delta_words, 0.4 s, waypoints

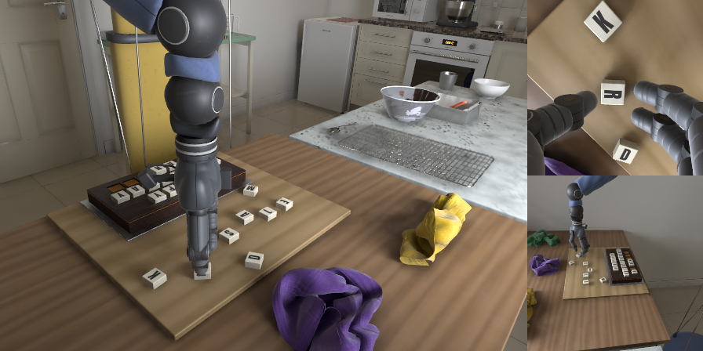R -85 417 521, 1 100 0, -10 0 99, 36, tips 0 -30 177, 15 28 178, -15 28 178. Base. Camera 475, 2 46 89, 100 -4 0

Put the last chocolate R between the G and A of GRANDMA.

R down 20 near 1 tipnear 1 close 1t500500500i500500500m500500500 B500500500
